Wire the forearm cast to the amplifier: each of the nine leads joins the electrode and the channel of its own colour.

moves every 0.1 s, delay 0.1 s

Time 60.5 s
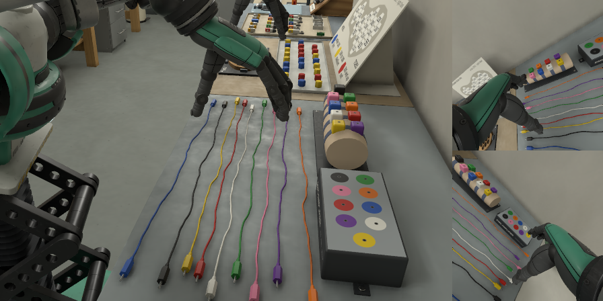C530 R505568394500600500600500508096t515488623i521606624m504606625r487607622l472604602e416529338 L519568492500600501400500493096t515512623i521394624m504394625r487393622l472396602e453553557

hold
Lm500502500
Li498500500m500519499r500511501l500502501
Li496500500m500544485r500542494l502524507
Li495500500m501556462r502564467l506554496
Lm502543456r503552448l507562468
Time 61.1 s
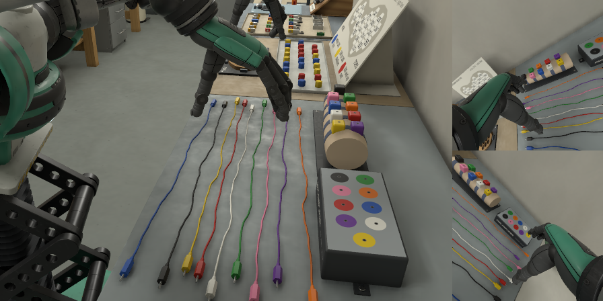C530 R505568394500600500600500508096t515488623i521606624m504606625r487607622l472604602e416529338 L519568492500600501400500493087t515512623i518395624m504426618r487421621l473409608e453553557

Li498500500m502519468r502525453l504539454
Lr501504475l502513465
Lm501501494l500500483
Lm500500495r500500497
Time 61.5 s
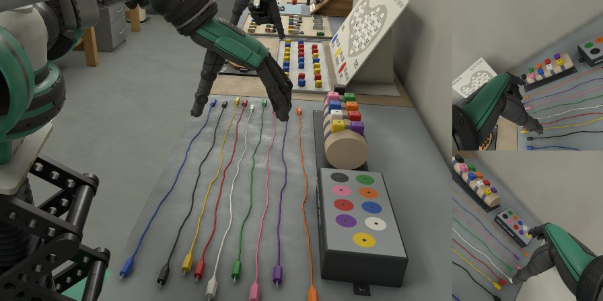C530 R505568394500600500600500508096t515488623i521606624m504606625r487607622l472604602e416529338 L519568492500600501400500493072t515512623i516395624m506456579r490460568l478461565e453553557

Rm500498500 Ll501500496
Ri498500500m500481499r500489501l500498501
Ri496500500m500456485r500458494l502476507
Ri495500500m502444462r502436467l506446496
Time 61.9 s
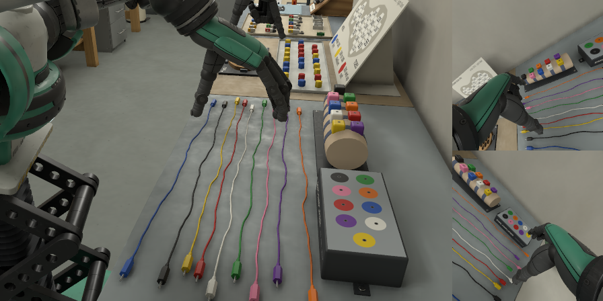C530 R505568394500600500600500508096t515488623i520606624m504595625r487600622l472603603e416529338 L519568492500600501400500493072t515512623i516395624m506456574r490460566l479461560e453553557

Rm502457456r503448447l507438468
Ri498500500m502481468r502476454l504461454
Rm501495486r501496475l502487462
Rm500499494r500500493l500501483
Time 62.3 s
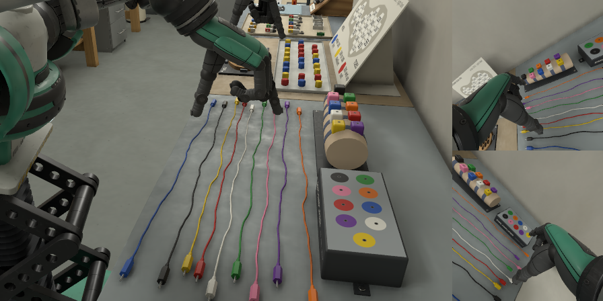C530 R505568394500600500600500508071t515488623i516604624m506544580r490540571l478538570e416529338 L519568492500600501400500493072t515512623i516395624m506456574r490460566l479461560e453553557

Rm500500495
Rr500500498l501500498
R500501500 L500501500
Re499493500 Le497496501
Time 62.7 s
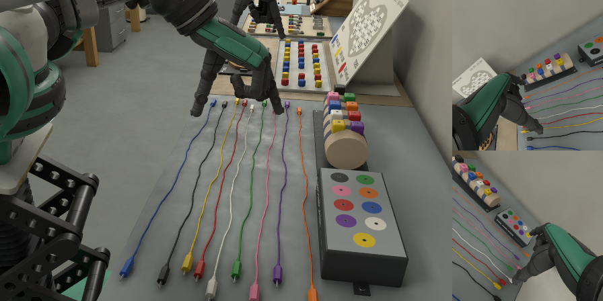C530 R505568394500600500600500508072t515488623i516605624m506544575r490540567l479539560e416529338 L519568492500600501400500493072t515512623i516395624m506456574r490460566l479461560e453553557

Re499488500 Le495493501
R500499500e498484500 Le494489501
Re499484500 L499502500e494490502
Re499482500 Le493488502
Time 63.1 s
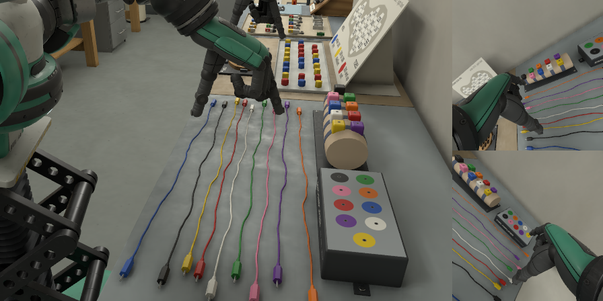C530 R505568394499600500600501508072t515488623i516605624m506544574r490540566l479539560e415525338 L519568492500600501400500493072t515512623i516395624m506456574r490460566l479461560e451551557

Re499478500 Le492486501
R500501500e500476501 Le492485501
Re500475502 L500501500e492485501
Re501476502 Le492485501
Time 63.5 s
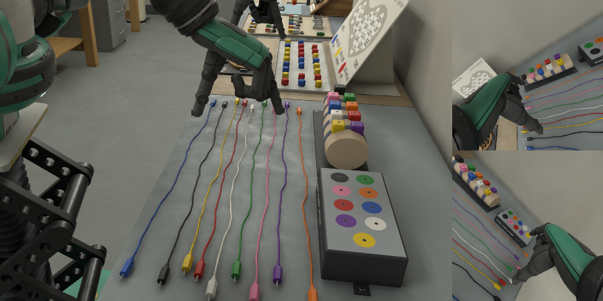C530 R505568394499600500600501508072t515488623i516605624m506544574r490540566l479539560e415517338 L519568492500600501400500493072t515512623i516395624m506456574r490460566l479461560e448545557

Re501476502 Le492484501
Re502476502 Le493484500
Re503476502 Le493485500
R500499500e503477503 L500499500e494485500
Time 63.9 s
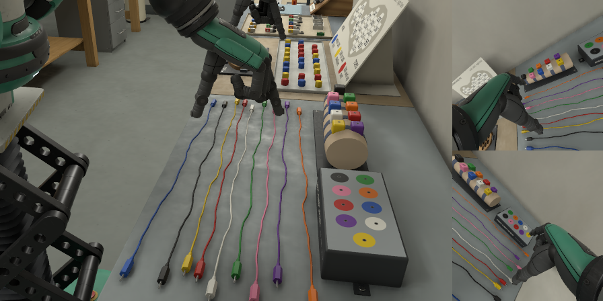C530 R505568394499600500600501508072t515488623i516605624m506544574r490540566l479539560e415507339 L519568492500600501400500493072t515512623i516395624m506456574r490460566l479461560e445539558

Re504478503 Le494486500
Re504482502 Le495488500
Re503484502 Le496489500
R500500500e503488502 L500500500e497491500
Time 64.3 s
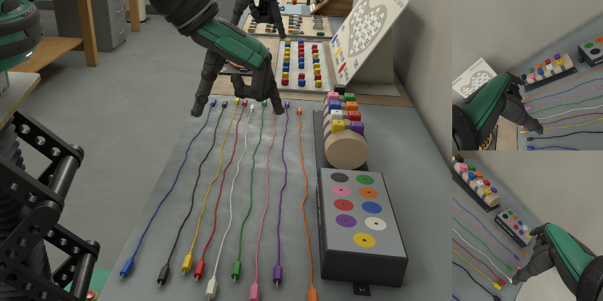C530 R505568394499600500600501508072t515488623i516605624m506544574r490540566l479539560e417498340 L519568492500600501400500493072t515512623i516395624m506456574r490460566l479461560e443533557

Re502491501 Le498494500
R500498500
hold
hold
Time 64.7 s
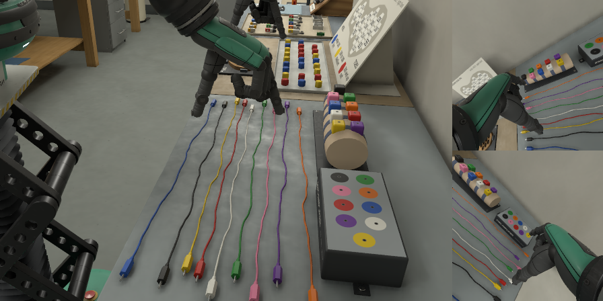C530 R505568394500600500600500508072t515488623i516605624m506544574r490540566l479539560e418494341 L519568492500600501400500493072t515512623i516395624m506456574r490460566l479461560e442530557

hold
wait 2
B502504493
B507511478
B514521458
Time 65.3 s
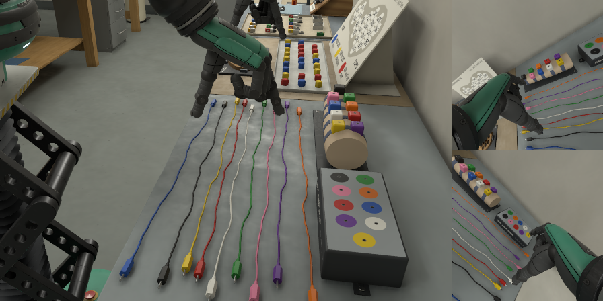C530 R505568394500600500600500507072t515488623i516605624m506544574r490540566l479539560e417494341 L519568491500600501400500493072t515512623i516395624m506456574r490460566l479461560e442531557

L502500503 B519528444
B520530440
B518527445
B514521458
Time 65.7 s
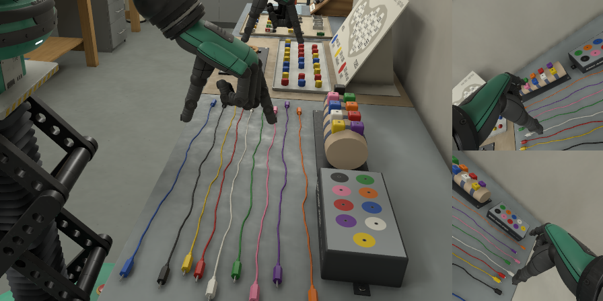C530 R502568388500600500600501494072t515488623i516605624m506544574r490540566l479539560e407494347 L529568483500600501400500507072t515512623i516395624m506456574r490460566l479461560e462530558

B507511477
hold
hold
hold
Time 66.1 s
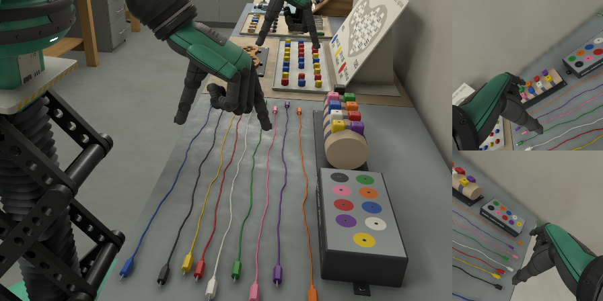C530 R500568385499600500599501486072t515488623i516605624m506544574r490540566l479539560e402494351 L534568477500600501401500515072t515512623i516395624m506456574r490460566l479461560e473530557

hold
hold
hold
hold
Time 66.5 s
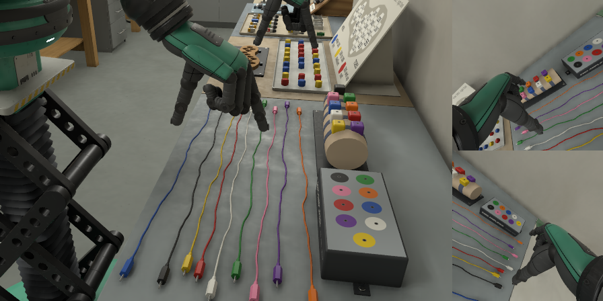C530 R499568384500600500599500486072t515488623i516605624m506544574r490540566l479539560e402494351 L533567477500600501401500515072t515512623i516395624m506456574r490460566l479461560e473530557

hold
hold
L499500500
L499503501
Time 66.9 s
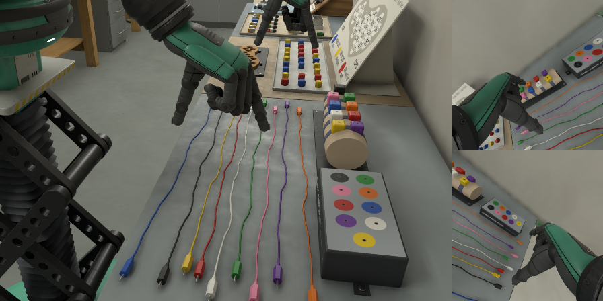C530 R499568384500600500599500486072t515488623i516605624m506544574r490540566l479539560e402494351 L533568477500600501401500515072t515512623i516395624m506456574r490460566l479461560e473530557

L498507503501501500500e498509503
L495511504501502500500e497515504
L493515506502503500500e495520506
L492519508502503500500e494523505
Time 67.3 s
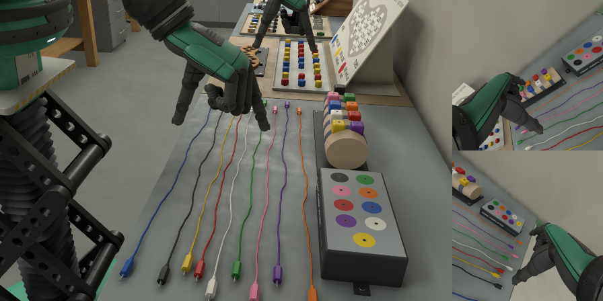C530 R499568385500600500599501486072t515488623i516605624m506544574r490540566l479539560e402494351 L532570478500600501401500516072t515512623i516395624m506456574r490460566l479461560e472533558

L491522510503503500500e491526508
L489524513503503500500e488529509
L488525517504503499500e485532511
L487526521505503499500e481533512
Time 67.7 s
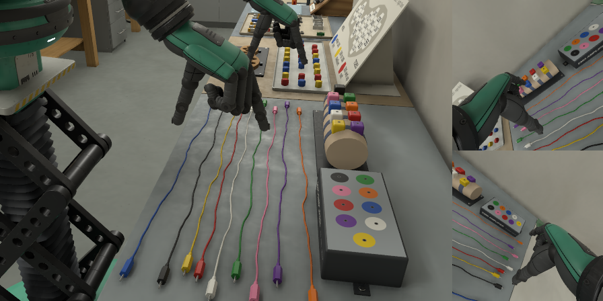C530 R499568385500600500599500486072t515488623i516605624m506544574r490540566l479539560e402494351 L529577481500600504402499520072t515512623i516395624m506456574r490460566l479461560e469543561

L485526524506502498500e478533513
L485525528506501498500e475531514
L483525532507500498500e472530514
L483523536509499498500e469528515
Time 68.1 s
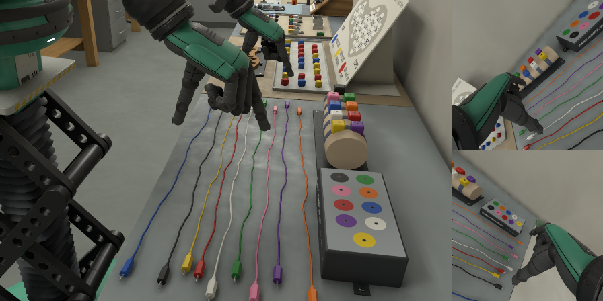C530 R499568385500600500599501486072t515488623i516605624m506544574r490540566l479539560e402494351 L523589491503599512403500523072t515512623i516395624m506456574r490460566l479461560e460556566

L482520538510499497500e467524514
L481519540511499498500e466520514
L481515540512498498500e467516514
L480512540513498498500e468512513
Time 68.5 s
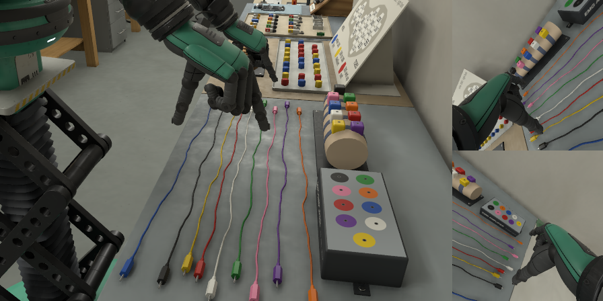C530 R499568385500600500599500486072t515488623i516605624m506544574r490540566l479539560e402494351 L516597506506597524403500522072t515512623i516395624m506456574r490460566l479461560e447566573

L480509539513498498500e469510513
L481506537513498498500e470506512
L482504533512498498500e474504510
L484501529511499498500e477501509
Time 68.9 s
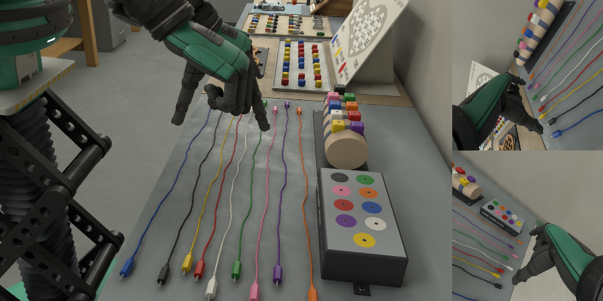C530 R499568385499600500599501486072t515488623i516605624m506544574r490540566l479539560e402494351 L508601523508591541402500520072t515512623i516395624m506456574r490460566l479461560e434570578

L485500525510499499500e480501508
L488498520509499499500e485499506
L490498515507499500500e489499504
L493499510505499500500e492499503
